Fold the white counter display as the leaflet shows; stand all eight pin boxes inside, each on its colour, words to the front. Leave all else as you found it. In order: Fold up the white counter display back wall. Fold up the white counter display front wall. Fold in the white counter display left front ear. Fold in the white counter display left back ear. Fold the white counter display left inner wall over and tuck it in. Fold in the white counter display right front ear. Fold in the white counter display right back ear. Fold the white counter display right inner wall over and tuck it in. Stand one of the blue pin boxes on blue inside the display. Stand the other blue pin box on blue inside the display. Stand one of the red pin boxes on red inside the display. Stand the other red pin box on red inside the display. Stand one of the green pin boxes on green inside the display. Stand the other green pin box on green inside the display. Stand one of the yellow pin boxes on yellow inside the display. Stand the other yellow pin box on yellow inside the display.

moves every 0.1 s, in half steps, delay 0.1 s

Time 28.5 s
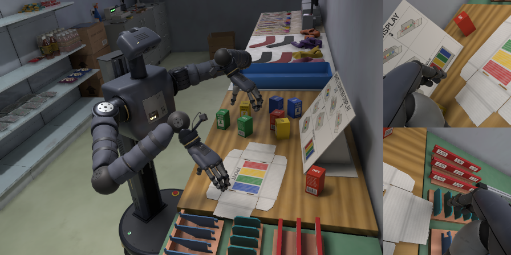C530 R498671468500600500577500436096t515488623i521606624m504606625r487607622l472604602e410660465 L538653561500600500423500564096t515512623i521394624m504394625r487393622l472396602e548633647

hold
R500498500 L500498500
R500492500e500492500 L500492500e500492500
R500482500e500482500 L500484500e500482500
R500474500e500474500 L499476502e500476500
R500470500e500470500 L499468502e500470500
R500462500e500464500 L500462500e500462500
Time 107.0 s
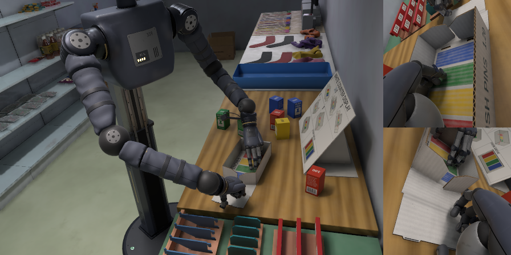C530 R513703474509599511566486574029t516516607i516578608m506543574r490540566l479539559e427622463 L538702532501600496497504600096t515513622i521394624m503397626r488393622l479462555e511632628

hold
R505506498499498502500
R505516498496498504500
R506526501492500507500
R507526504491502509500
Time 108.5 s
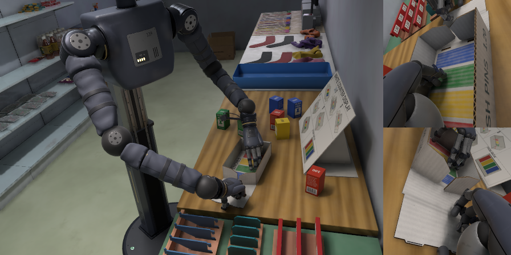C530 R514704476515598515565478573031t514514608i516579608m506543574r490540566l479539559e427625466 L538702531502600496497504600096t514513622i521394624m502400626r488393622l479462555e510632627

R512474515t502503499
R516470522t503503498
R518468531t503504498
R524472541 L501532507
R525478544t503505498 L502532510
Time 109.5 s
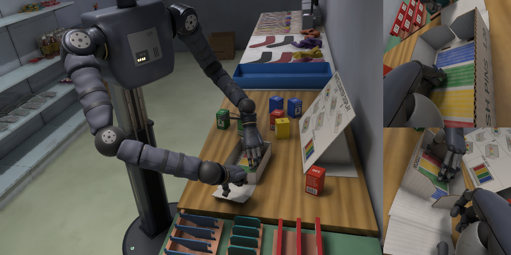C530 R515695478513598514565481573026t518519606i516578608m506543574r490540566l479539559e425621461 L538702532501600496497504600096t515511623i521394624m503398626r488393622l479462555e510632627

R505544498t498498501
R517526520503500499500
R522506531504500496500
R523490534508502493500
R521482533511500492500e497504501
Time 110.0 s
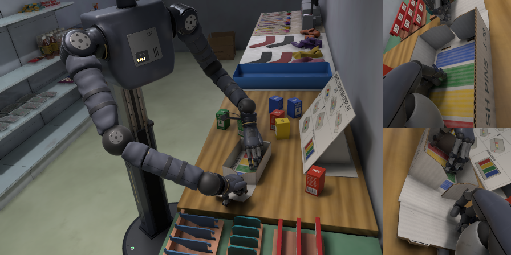C530 R516703481516597517565477573029t516516607i516578608m506543574r490540566l479539559e428625467 L538702532501600497497504600096t515510623i521394624m503398626r488393622l479462555e510632627

R517472524511500492500t500499500
R512464515511500492500
R513458513511500492500
R515454519511500492500
R520448531511500492500t500501499
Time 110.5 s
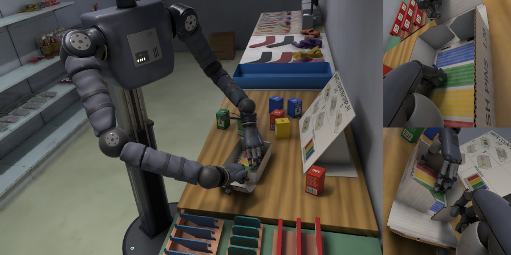C530 R519694487523594525563466570030t516515607i516578608m506543574r490540566l479539559e425625465 L538702532501600496497504600096t515510623i521394624m503398626r488393622l479462555e510632627

R526446542509500491500
R535454556508500493500t501502499
R539466565507500495500e517502511
R538480566507500495500e521506520
R535494558507500495500e522510527
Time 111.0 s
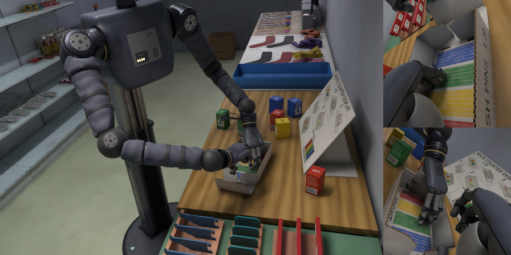C530 R527679502530589533559455567029t516517607i516578608m506543574r490540566l479539559e426626467 L538702532501600496497504600096t515510623i521394624m503398626r488393622l479462555e510632627

R530506551506500496500t500499500e522512531
R524510537e517510524
R504504493496500503500e499496493
R480496447491500509500e481478459
R468492421487500513500
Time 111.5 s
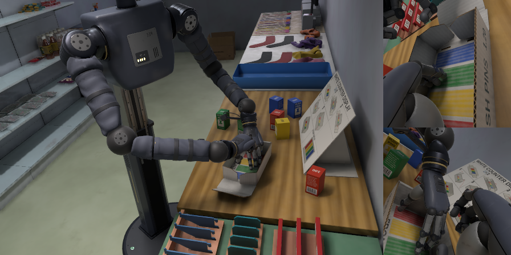C530 R530679509531589534559454566029t516516607i516578608m506543574r490540566l479539559e428626468 L538702532501600497497503600096t515510623i521394624m503398626r488393622l479462555e510632627

R466492420486500515500
R469494428487500513500
R477496439489500512500
R489500463
hold
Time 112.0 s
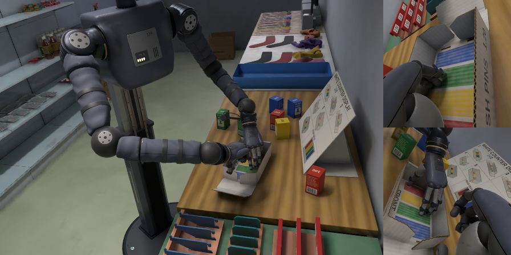C530 R521677490521595523563469571029t516516607i516578608m506543574r490540566l479539559e423619457 L538702532501600496497504600096t515510623i521394624m503398626r488393622l479462555e510632627

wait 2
R505502498
R507504499
R516510499502504496500
R529518504506508492500
R544526507513512488500
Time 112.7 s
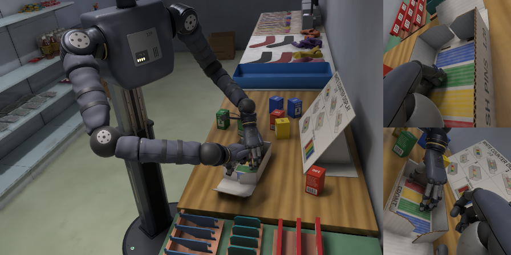C530 R522678490523594524564467569029t516516607i516578608m506543574r490540566l479539559e424621460 L538702532501600496497504600096t515510623i521394624m503398626r488393622l479462555e510632627

R555534510514516485500
R560538510515518483500
R555540510514518485500
R532546512510512489500
R508550515504506496500
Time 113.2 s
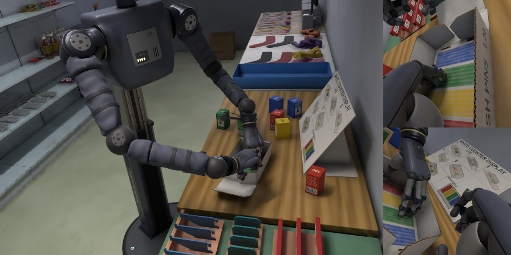C530 R536686494540586532567449554029t516516607i516578608m506543574r490540566l479539559e432629475 L538702532501600496497504600096t515510623i521394624m503398626r488393622l479462555e510632627

R497538523505510494500
R499518533508518488500e465530529
R507508539509522487500
R519502541507522486500
R534500535505522491500t499500500
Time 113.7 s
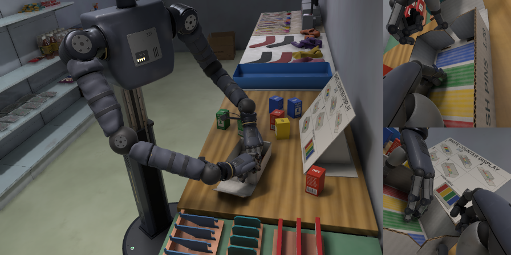C530 R536692502552580531569439540029t516516607i516578608m506543574r490540566l479539559e427637486 L538702532501600496497504600096t515510623i521394624m503398626r488393622l479462555e510632627

R542502523501522498500
R542504515500518500500e519502525
R535506506500514500500e521498513
R525504499500508500500e515496505
R517502497502504501500e511496501
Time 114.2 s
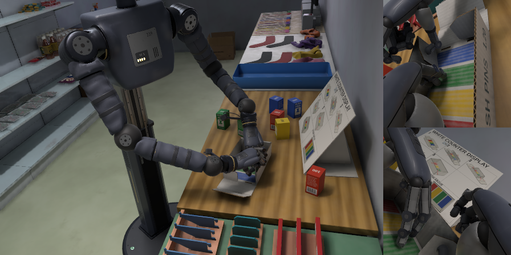C530 R545692507559578522572437528029t515516607i516578608m506543574r490540566l479539559e430637492 L538702532501600496497504600096t515510623i521394624m503398626r488393622l479462555e510632627

R506502496e501498494
R493498496500496500500t501500500
R474490489500486500500
R460482482499478502500
R461476467496474507500
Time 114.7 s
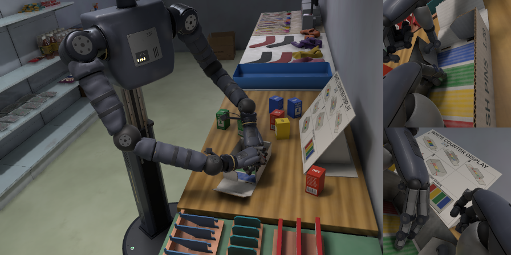C530 R542690506557578526571437532030t516516607i516578608m506543574r490540566l479539559e426637485 L538702532501600496497504600096t515510623i521394624m503398626r488393622l479462555e510632627

R465474453495472511500
R458480441492472516500
R448488435490474520500e481454418
R441498430487476521500e482452426
R443506426485478521500
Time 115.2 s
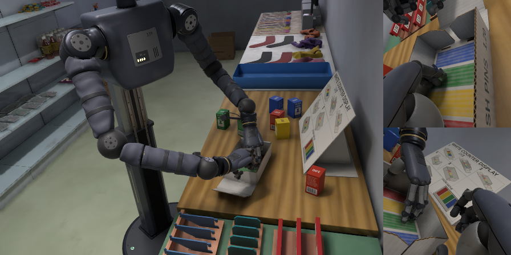C530 R527684492540586531567449554029t516516607i516578608m506543574r490540566l479539559e421626463 L538702532501600496497504600096t515510623i521394624m503398626r488393622l479462555e510632627

R451518428482480522500
R460528437479482523500
R473536452480486521500
R487536469482492518500
R498524486
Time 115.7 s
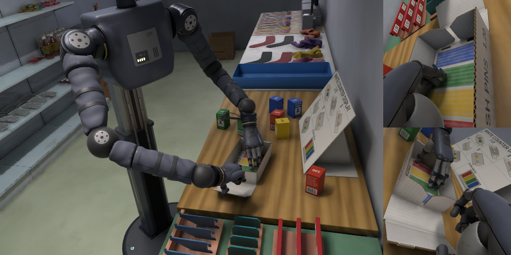C530 R514691476518596519565474571029t516516607i516578608m506543574r490540566l479539559e423618456 L538702532501600496497504600096t515510623i521394624m503398626r488393622l479462555e510632627

hold
R505504498499500502500
R505502498
hold
R505506498
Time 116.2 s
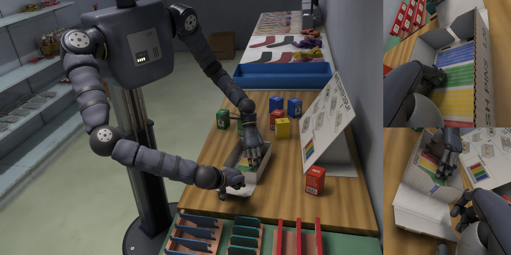C530 R513693475515598516565478573029t516516607i516578608m506543574r490540566l479539559e423618456 L538702532501600496497504600096t515510623i521394624m503398626r488393622l479462555e510632627

R505526498498500504500
R504546500496500504500
R507550504e525510522
R509544509499500502500
R517526520503500499500
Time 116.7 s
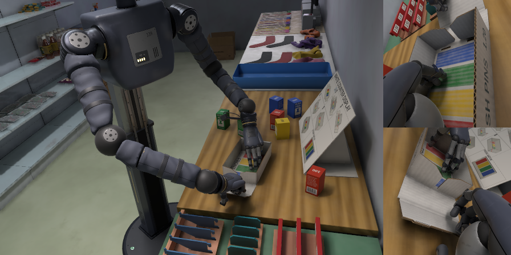C530 R514701475513598514565481573029t516516607i516578608m506543574r490540566l479539559e428620461 L538702532501600496497504600096t515510623i521394624m503398626r488393622l479462555e510632627

R521508533506500496500
R524492537508500493500
R524482537509500491500
R519474525509500491500
R512468515511500492500t499500500
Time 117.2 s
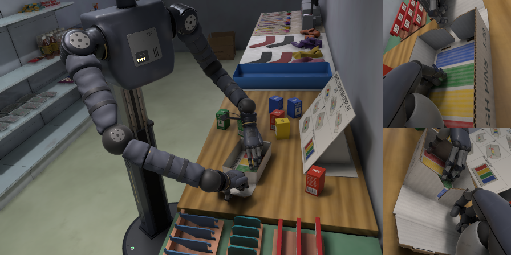C530 R518700485519596521564472572030t516516607i516578608m506543574r490540566l479539559e429623464 L538702532501600496497504600096t515510623i521394624m503398626r488393622l479462555e510632627

R512462513511500492500
R515454519511500492500
R520448528511500492500
R525448539511500492500e496496491
R531456554511500492500e505498498
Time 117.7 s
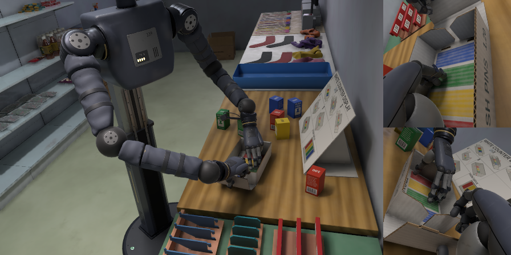C530 R522687491527592529561460569031t515514607i516578608m506543574r490540566l479539559e425622462 L538702532501600496497504600096t515510623i521394624m503398626r488393622l479462555e510632627

R537466564510500494500t501503499
R541482570509500496500
R541498570509500496500t501504499
R535510558507502495500
R528516546t501505498
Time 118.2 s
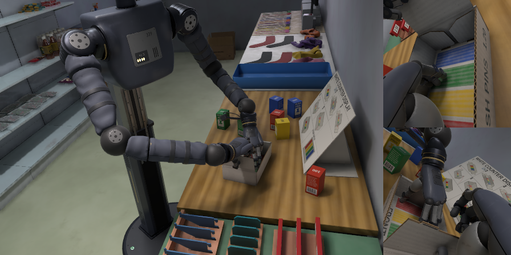C530 R530678508532588535558453566031t515515608i516578608m506544574r490541567l479539559e430624467 L538702532502600496497504600096t515510623i521394624m503398626r488393622l479462555e510632627

R505506498498502504500t501503499
R481494450491500509500e484472456
R467492423487500513500 Lt500501501m501494499
R466492420486500515500t500499500 Lt500498501m502490498
R472494427487500513500t500498501 Lt501495502m503486497
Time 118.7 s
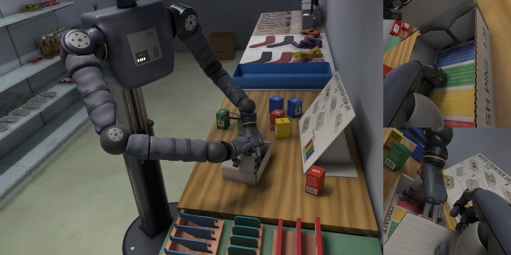C530 R526678500527592529561461569027t516519606i516578608m506543574r490540566l479539559e427618458 L538702532501600497497503600096t516510623i521394624m504398625r488393622l479462555e510632627

R476496441490500511500 Lm503485497
R488498467495500506500 Lt499494501m502488498
R499502488498500504500t500499500 Li500502501m499496501
hold
hold
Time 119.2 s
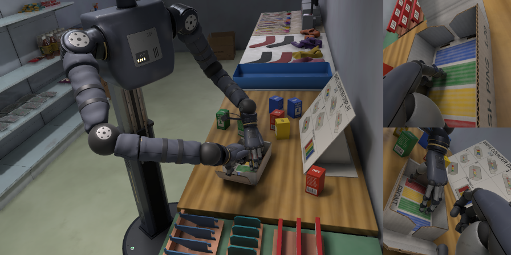C530 R521677489521595523563469571029t516516607i516578608m506543574r490540566l479539559e424615454 L538703532501600500496500600096t516510623i521394624m506382623r488393622l479462555e510633626

hold
R504502497
hold
R503500499
hold
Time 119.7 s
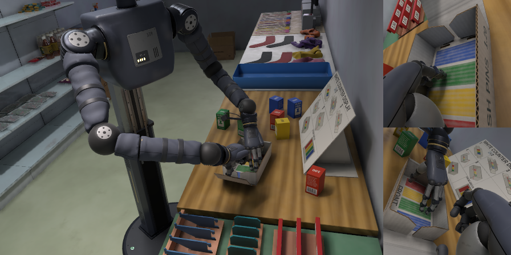C530 R521677490521595523563469571029t516516607i516578608m506543574r490540566l479539559e424614454 L538703532501600500496500600096t516510623i521394624m506383623r488393622l479462555e510633626

hold
hold
Rt505512503i505493504m499497504r500498505l501499495
Rt505513503m499502509r499502509
Rt503510502i504493503m499504510r498502509
Rt499504502i501493502m500505510r498503510
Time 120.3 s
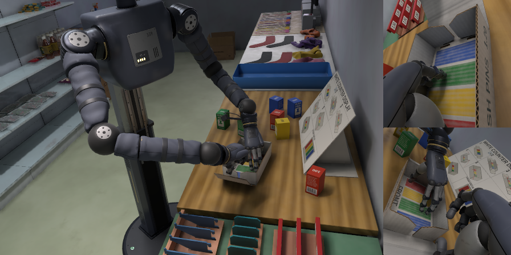C530 R521677490521595523563469571015t521527610i521571612m505544582r489541574l479538555e424614454 L538703532501600500496500600096t516510623i521394624m506383623r488393622l479462555e510633626

Rt498501502i500493502m500506510r499504509
Rt498500503i500493502m500507509r500505509
Rt498499503i500496502m499507509r500506509
Rt498498504i500499503m500508509r500507509
Rt499497504i500502503m500509508r500508509
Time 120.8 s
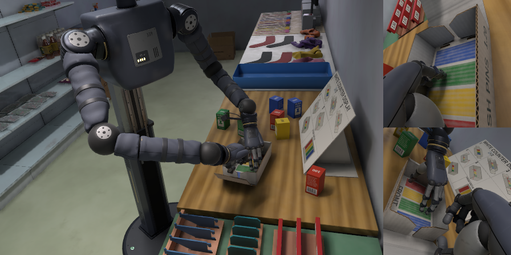C530 R521677490521595523563469571015t518528614i521563615m505553596r488547588l480538554e424614454 L538703532501600500496500600096t516510623i521394624m506383623r488393622l479462555e510633626

Rt499497504i500503503m500508507r500509508
Rt499497504i500503503m500505506r500508507
Rt499497503i500503503m500503505r500506506
Rt499494504i500504503m500502505r500503505
Rt499492504i500504503m500502505r500502505
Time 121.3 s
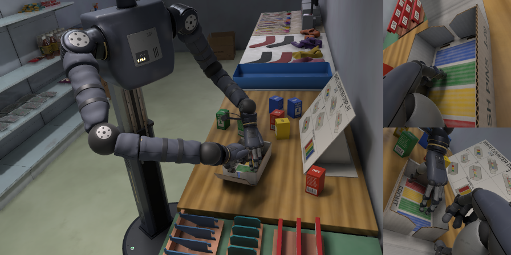C530 R521677490521595523563469571029t516522621i521568621m505564608r488560601l480538554e424614454 L538703532501600500496500600096t516510623i521394624m506383623r488393622l479462555e510633626

Ri500505502m500502505r500502505
R504502500i500505502m499503505r500503504
Ri500505502m499503504r500503504
Ri500504502m500504504r500503504
Ri500503501m500504504r500503504
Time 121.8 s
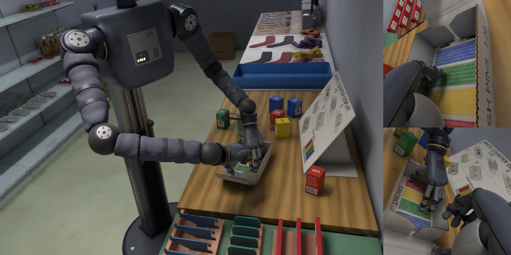C530 R521677490521595523563469571041t515516624i521576625m504568616r488564609l480538554e424614454 L538703532501600500496500600096t516510623i521394624m506383623r488393622l479462555e510633626

Rm500503504r500503504
R504494500m500503504r499503504
R504478500m500503504r499503504e498482486
R501472494499498502500m500504504r500504504
R494480486496496504500m500505503r500504503
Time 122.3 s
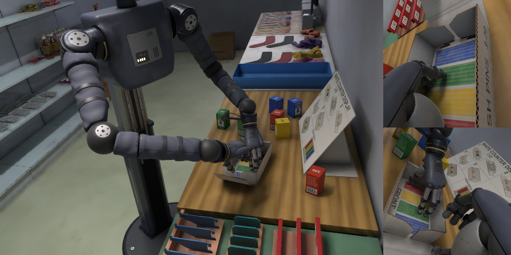C530 R520673489520595523563470571045t515516624i521578625m504574623r488569616l480538554e424611451 L538703532501600500496500600096t516510623i521394624m506383623r488393622l479462555e510633626

R482490473492490507500r500504503
R466498456485484512500m500502501r500504503
R455502443480480517500r500504503
R448502438478478518500r500504503
R452502440479478514500r500503502e492462476
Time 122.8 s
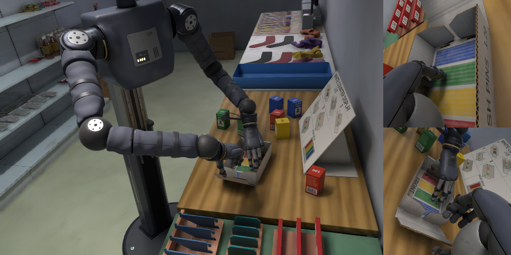C530 R509671477507599510554488584047t515516624i521578625m504578625r488577621l480538554e421604445 L538703532501600500496500600096t516510623i521394624m506383623r488393622l479462555e510633626

R460502451483482512500
R475504465487488509500
R490512484493494505500
R500522496
R504528500499498502500
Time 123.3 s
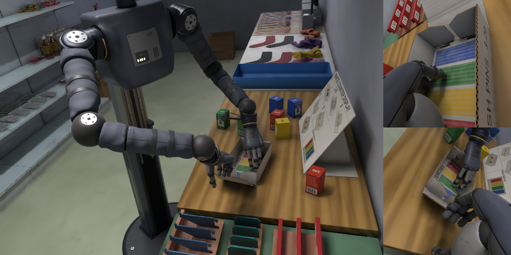C530 R502673469500600500546500589047t515516624i521578625m504578625r488578622l480538554e420600443 L538703532501600500496500600096t516510623i521394624m506383623r488393622l479462555e510633626

R504532500
R504540500
R508542506
R512538515
R523524534503500499500
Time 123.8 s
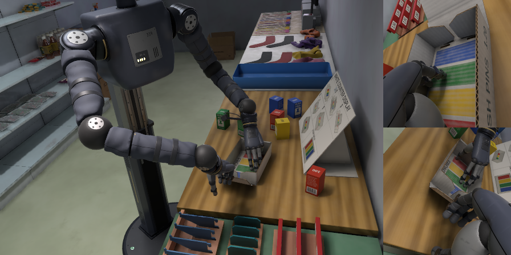C530 R503683470500600500545500589047t515516624i521578625m504578625r488578622l480538554e423605447 L538703532501600500496500600096t516510623i521394624m506383623r488393622l479462555e510633626

R535508560505500498500e526510515
R543492571506500496500e529502513 Lt499503500i501500500
R540478567506500496500 Lt500500501i501499500
R536476565509500496500m499501501 Lt500495502
R539484569509500496500 Lt500494500
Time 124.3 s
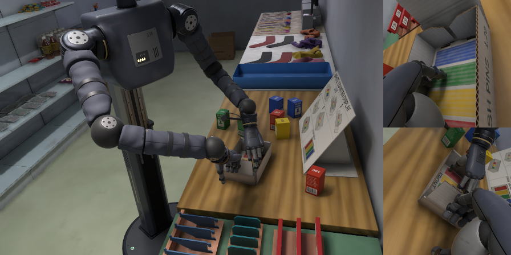C530 R512680488503600506545493589047t515516624i521578625m504578625r488578622l480538554e430607451 L538703532501600499496501600096t516510624i521394624m506383623r488393622l479462555e510633627

R539498569508500497500 Li501499500
R537512564505502498500m500501500 Lt500496500
R531524554m501501499
R523532539501500498500
R514540521500500496500i500503501m501503499e513516522
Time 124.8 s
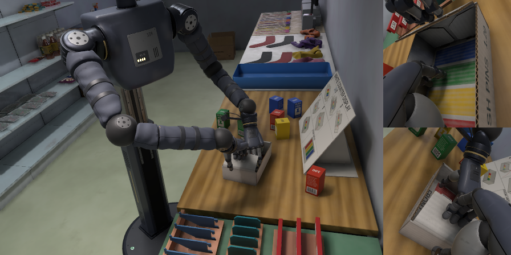C530 R520683504506599510545488589045t515516624i521575625m504577625r488578622l480538554e438612459 L538703532501600500496500600096t516510623i521394624m506382623r488393622l479462555e511633626

R508546511496500491500i500505501m501503500
R503546504489502486500i500505501
R499548502487502482500i500504501m500499501
R497546496486502484500i500501501m499498501
R496542491483502489500i500497500m498496501
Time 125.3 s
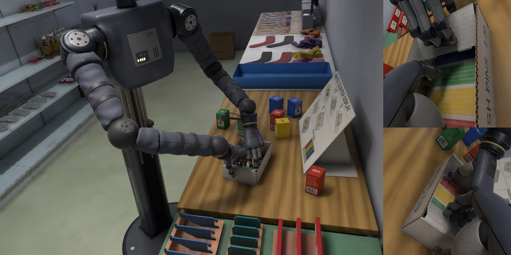C530 R520695506519598502545490589050t515516624i521582626m505579625r488578622l480538554e435617462 L538703532501600500496500600096t516510623i521393624m506382623r488393622l479462555e511633626

R497530487485502495500i500492499m498495500
Ri500491498m498495500
Ri500493498m500497500
Ri500494498m501500499
Ri500498499m503503499
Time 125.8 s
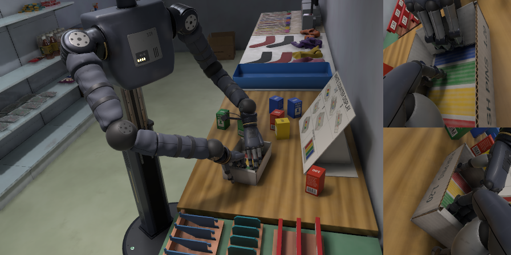C530 R519698504521598495545495589043t515516624i521574624m503575625r488578622l480538554e434618462 L538703532501600500496500600096t516510623i521393624m506382623r488393622l479462555e511633626

Ri500501500m502504499
Rt500515500i500498501m500490501r500488500
Rt499519500i500492501m499492502r498491502
Rt500519500i502492501m499492502r498491501
Ri502492501m499492501r500490500
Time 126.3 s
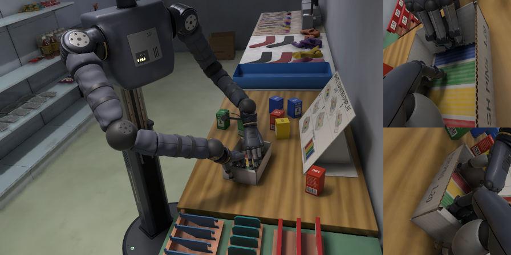C530 R519698504521598495545495589023t514533625i522571626m504571627r486569623l480538554e434617462 L538703532501600500496500600096t516510623i521393624m506382623r488393622l479462555e511633626

Ri502492501m499491501r501488498
Rt501507499i501492501m499491501r502488498
Rt501509498i499492500m500489498r502487497
Rt501511497i497490498r502487496
Rt502513496i497490498r502485494
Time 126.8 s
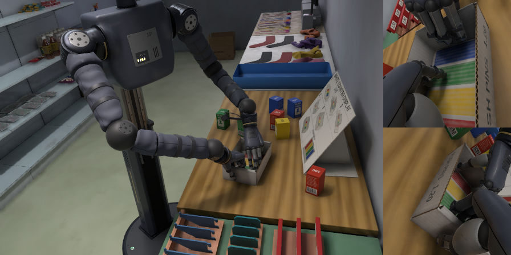C530 R519698504521598495545495589009t515536625i522560627m503560628r488558623l480538554e434617462 L538703532501600500497500600096t516510623i521393624m506382623r488393622l479462555e511633626

Rt502515495i497488496
Rt502516494i498487495
hold
Rt500503499i501499499
Rt501505499i503498499
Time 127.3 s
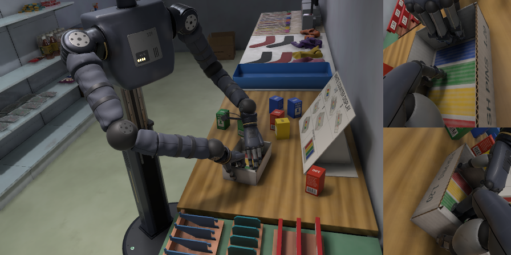C530 R520699504521598495545495589007t515535625i520556626m503557627r488556623l480538554e435617462 L538703532501600500497500600096t516510623i521393624m506382623r488393622l479462555e511633626

R502506496502500501500t501508498
R502514496503500504500t501512497i502495498
R501520494503502508500t501516496i500494498
R501524494505500512500t501519495i498494499
R501528494506500514500
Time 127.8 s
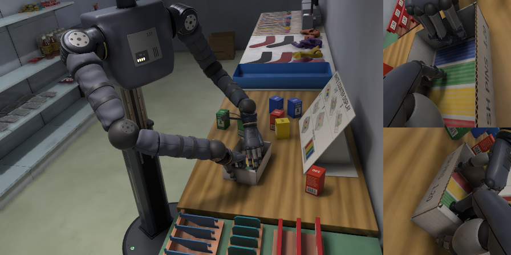C530 R520699504518598497545495589005t515535625i523555625m503556627r488554621l480538554e436618463 L538703532501600500496500600096t515510623i521393624m506382623r488393622l479462555e511633626

R501532494506500514500
R501538494505502512500t501505498i498501500
R499544493504502511500t502507496i498503499m500497499l499499503 Lt500503500i499502501m499504502
R497546492504502511500t503512494i498506500l498499505 Lt502495502m499506502
R496546489t504517493i500502500l498499507 Lt503495502i499503501
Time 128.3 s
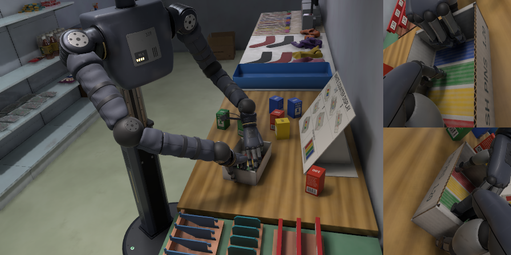C530 R520701504513599500544494590008t515532625i520557625m503553626r489551620l480538551e439619467 L538703532501600499496501600096t514510623i521394624m504382623r488393622l479462555e510633626

R496546489t504523492i501499500 Lt505495501i500503501
Rt504527492l500500508 Lt506495500i501503501m499507503
R496546491 Lt507495500i502503501m499508503
hold
Rt502514496i500504501m500505500r500502500l500501502 Lt501502500i500499500
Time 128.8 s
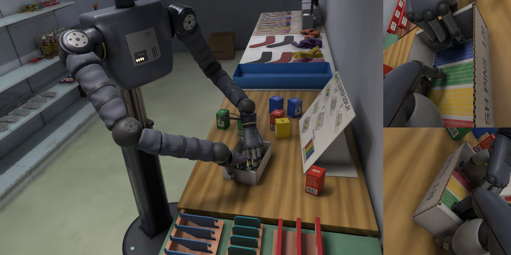C530 R520701504515599499544494590006t515534625i521556625m503554626r489553621l480537553e438619467 L538703533502600500497500600096t515510623i521395624m504382624r488393622l479462555e511633626

Rt500481499i500508500m500508499r501508499l501501502 Lt503495502i500502501
Rt502483499i500508500m500509499r503508499l501501503 Li499505502m499509503
Rt503482498i500508500m499509500r502508499l501500506 Lt505495502i500506502
Rt500489499i500510500m499512501r500511501l499499508 Lt505495501
Rt498498500i500509500m499508501r499511501l498499508 Lt506495501i500503501
